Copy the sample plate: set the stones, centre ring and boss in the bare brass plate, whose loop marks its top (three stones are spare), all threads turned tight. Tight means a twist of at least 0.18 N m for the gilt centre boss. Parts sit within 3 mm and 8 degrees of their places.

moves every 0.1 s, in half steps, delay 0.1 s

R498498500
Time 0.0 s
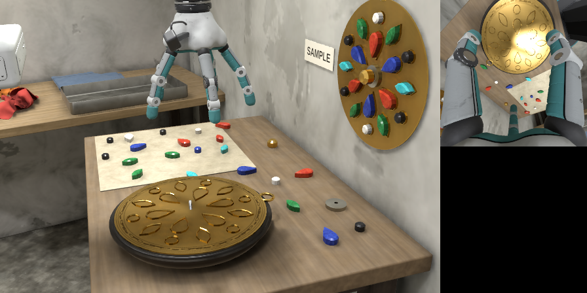C522 R488556437500600500466500594158t500410647i585472647m553573647r447573647l415472647e414426455

B499495500
B497484500
B494472500
B492464499
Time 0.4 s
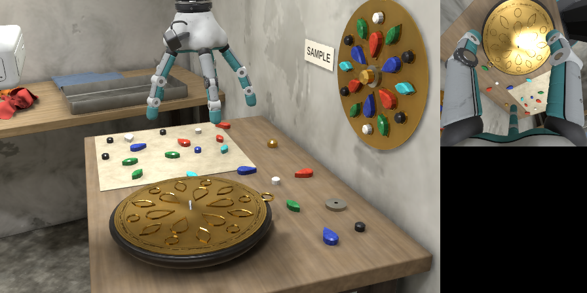C522 R489556434500600499466501594158t500410647i585472647m553573647r447573647l415472647e414426452

R498500492 B492465499
B495474500
B498488500
hold
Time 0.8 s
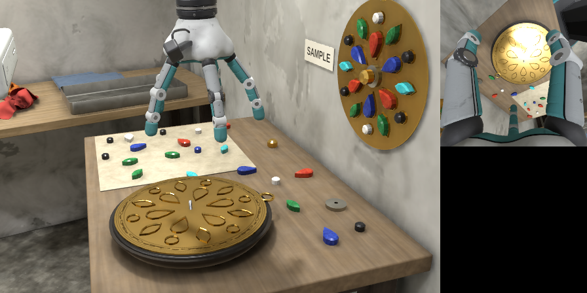C522 R491557418500600501466499594158t500410647i585472647m553573647r447573647l415472647e416426437

hold
hold
hold
hold
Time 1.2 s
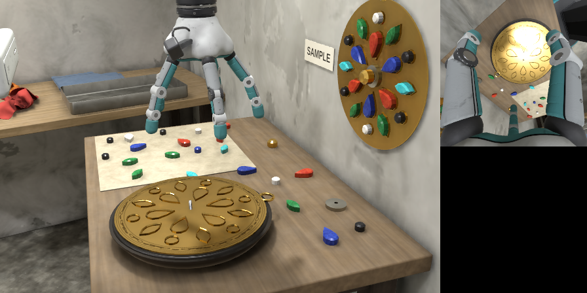C522 R491556420500600500466500594158t500410647i585472647m553573647r447573647l415472647e416426437

hold
hold
hold
R498502500
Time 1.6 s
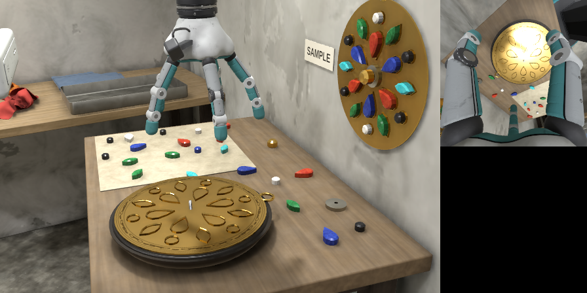C522 R491556419500600500466500594158t500410647i585472647m553573647r447573647l415472647e416426436

R498514500e500516500
R498532500e500534500
R498544500e502542500
R498546498e504542498
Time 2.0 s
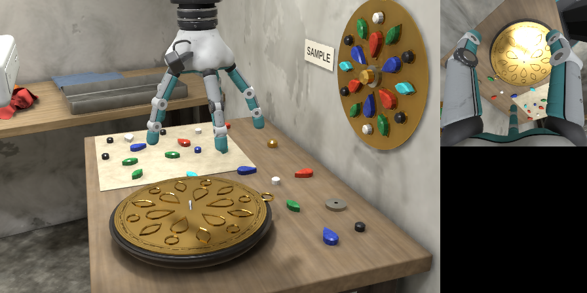C522 R491562419500600500466500594158t500410647i585472647m553573647r447573647l415472647e417430436

R498542498e502542498
R498534500e496538502
R498518500e492528502
hold
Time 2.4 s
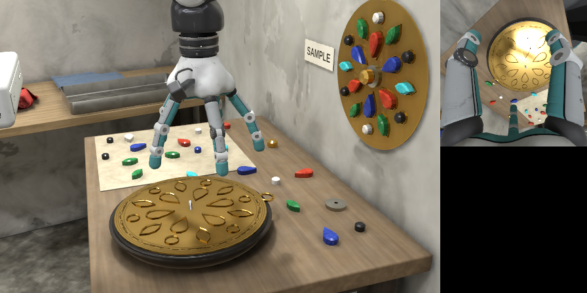C522 R491571419500600500466500594158t500410647i585472647m553573647r447573647l415472647e417439436

hold
hold
hold
R498498500
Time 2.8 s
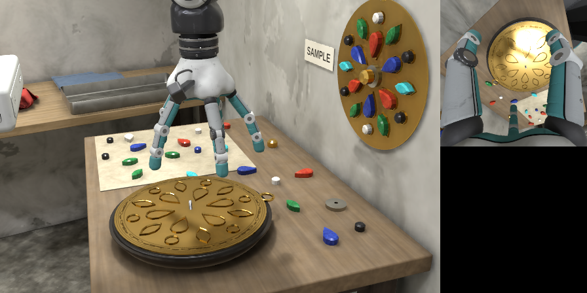C522 R491571419500600500466500594158t500410647i585472647m553573647r447573647l415472647e416441436

R496494504t500504500i496501500m498497500r502497500l504501500
R494488508t500507500i493502500m496494500r504494500l507502500
R488488520t500510500i491503500m494492500r506492500l509503500
R481492536t500510500i491503500m494492500r506492500l509503500
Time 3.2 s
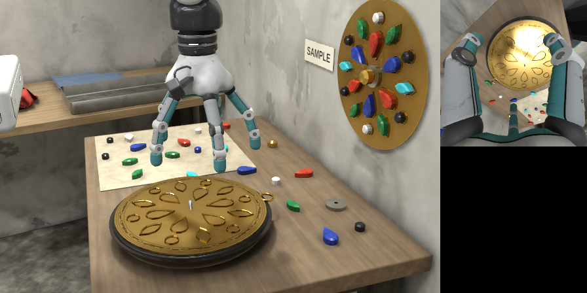C522 R490570421500600500466500594152t500416647i580474647m549568647r451568647l420474647e415440437

R475500549500502500500t500508500i490503500m494492500r506492500l510503500
R471506559t500506500i490503500m494492500r506492500l510503500
R471508563500502500500t500505500i490504500m494491500r506491500l510504500
R469510563t500506500i490504500m494491500r506491500l510504500
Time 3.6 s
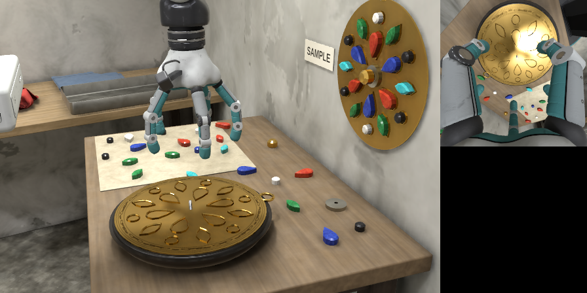C522 R485570432500600499467500595128t500426647i568478647m542558647r458558647l432478647e411438441

R469512561502502500500t500507500i490504500m494491500r506491500l510504500
R471514561t500507500i489503500m493491500r507491500l511503500
R471516561502502500500t500508500i489503500m493491500r507491500l511503500
R471516561t500508500i489503500m493491500r507491500l511503500
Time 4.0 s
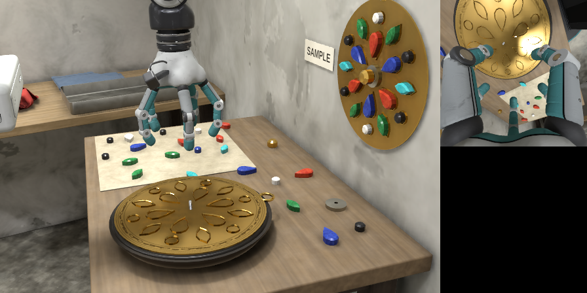C522 R478573447500600500469500595105t500435647i555482647m534547647r466547647l445482647e408437445

R469518561500502500500t500509500i489504500m493491500r507491500l511504500
R471518561t500509500i489504500m493491500r507491500l511504500
R471518561502502500500t500509500i489504500m493490500r507490500l511504500
R471518559502504500500t500509500i489504500m493490500r507490500l511504500
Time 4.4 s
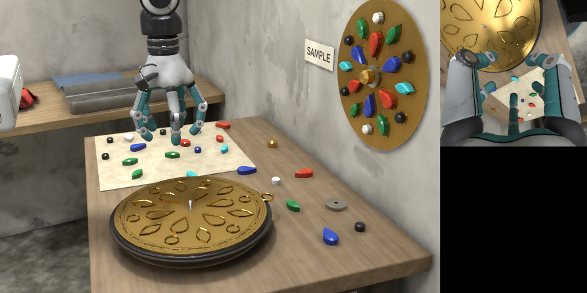C522 R472577461500600499470501595080t500446647i542486647m526536647r474536647l458486647e407436450

R469520559t500510500i489503500m493490500r507490500l511503500
R471520559t500511499i489503499m493491499r507491499l511503499
R471520559502502500500t500511499i494502499m496495499r504495499l506502499
R471520559t500511500i496502500m498496500r502496500l504502500
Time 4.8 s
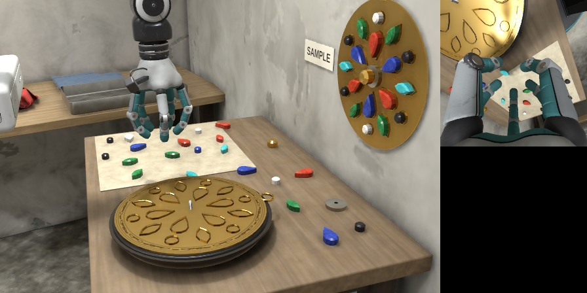C522 R465582475500600499472501596053t500459647i530490647m518525647r482525647l470490647e408437455

R471520559t500511500i498501500m499498500r501498500l502501500
R471520559502502500500t500503499i494502498m496495498r504495498l506502498
R471522559t500512494i480506490m488483490r512483490l520506490
R471522559502502500500t500502500i500499500m500501500r500501500l500499500
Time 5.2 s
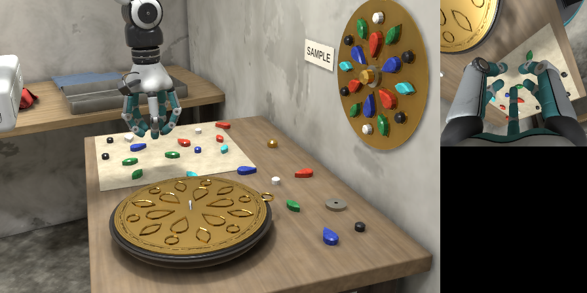C522 R458587488500600500473500596039t500469646i525492645m515521646r485521646l475492645e409439462

R471522559t500504500i496501499m498497499r502497499l504501499
R473522557500502500500t500510496i489504494m493491494r507491494l511504494
R473522557t500498502i507498503m504506503r496506503l493498503
R471524557502502500500t500496502
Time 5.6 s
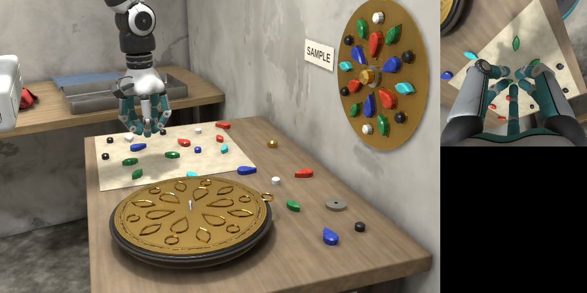C522 R452593502500600499475501597017t500479643i513496641m508511641r492511641l487496641e411441470

R471524557t500493504
R471524557502502500500
R473526557502502500500
R473528555502502500500
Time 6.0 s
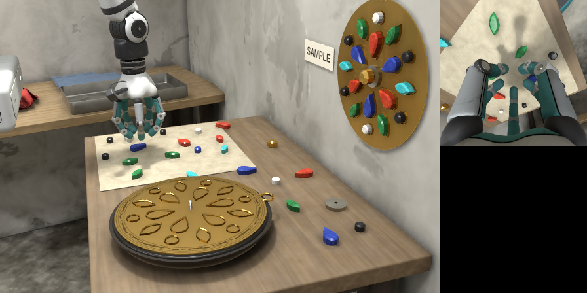C522 R446599516500600499476501597039t500472647i526491647m516522647r484522647l474491647e412445480

R473528553
R475528549502502500500
R481526540
R485522528500502500500
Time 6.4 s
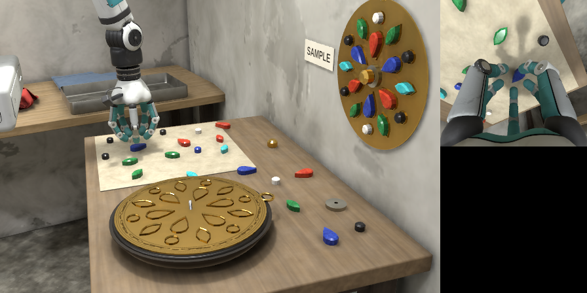C522 R440605528501600500478500598040t500472647i527491647m516523647r484523647l473491647e412451490

R492516516
R494510506
R498504500
hold
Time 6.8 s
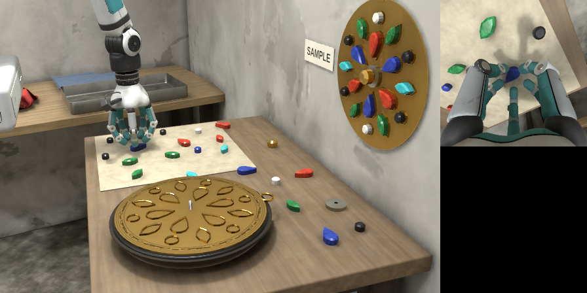C522 R438609531501600499479501598040t500472647i527491647m516523647r484523647l473491647e412454495

hold
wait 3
R498496496
hold
hold
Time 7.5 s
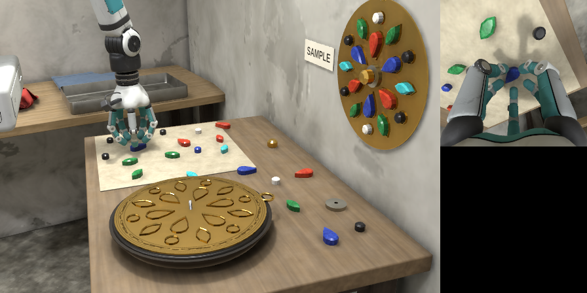C522 R438609531501600500479501598040t500472647i527491647m516523647r484523647l473491647e412455495

hold
R502510500
R504522500502502500500
R502524500
R500518498500500500500t500502500i498501500m499498500r501498500l502501500
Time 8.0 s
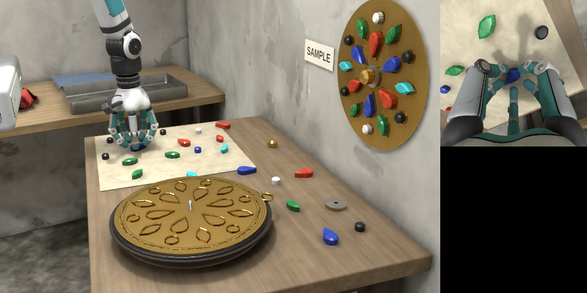C522 R439612531500600500479500598040t500472647i527491647m516523647r484523647l473491647e413456496

R498510498t500506500i495502500m497496500r503496500l505502500
R498502498m497495500r503495500
Rt500506500i495502500m497495500r503495500l505502500
Rt500506500i494502500m497495500r503495500l506502500
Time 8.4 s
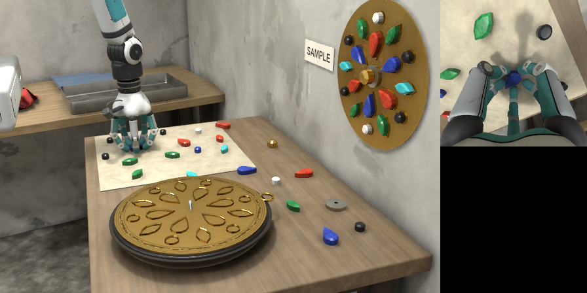C522 R439614531500600500479500598033t500476647i524492647m515521647r486520647l477493647e414458497

Rt500506499i499500499m496494499r501499499l501500499
Rt500501499m496494499
Ri499500499m496495499r500499499
Rt500504498i494501498m498497498r503495498l505502498
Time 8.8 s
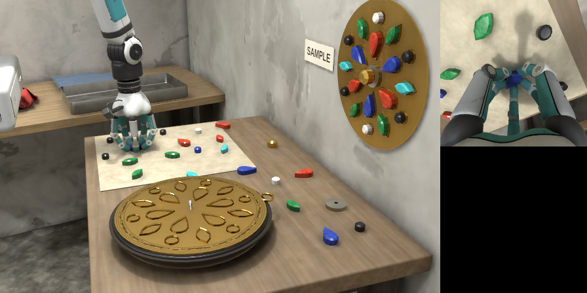C522 R439614531500600500479500598026t500481647i523493647m512517647r487519647l478493647e414458497

Rt500508497i490503496m496494496r506492496l510504496
R500492496
R502478494500504500500m496494496r505491496l508503497
R510462478500518500500r503491496
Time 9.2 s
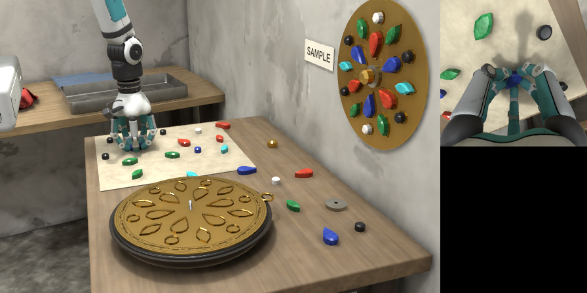C522 R439614531500600500479500598024t500481646i522493647m511516646r489519647l480493646e414458497

R521454454500536500500m496493497l506505498
R538458427500556500500
R552464405500572500500
R556470395500580500500
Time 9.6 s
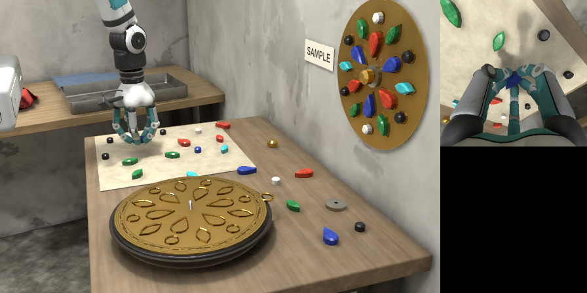C522 R444605522500600500506500600024t500481647i522494646m511516646r489518646l481492647e414451488

R556474391500582500500m498493496r501491497l506506496
R558480391500580500500
R558484391498580500500
R558486391498582500500
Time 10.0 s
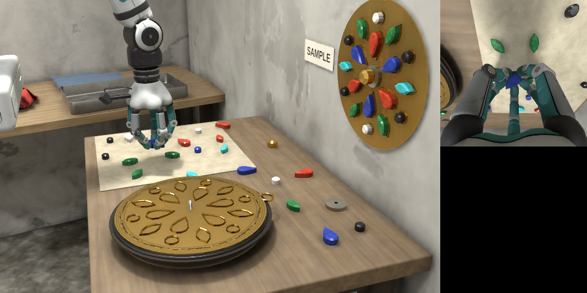C522 R458599499500600501563499578024t500481647i522494646m511516646r489519647l481492647e419446472

R558488391498582500500
R561490389498580500500i492501497m498492497r501490496l506507496
R559494389498580500500
R558498393498582498500
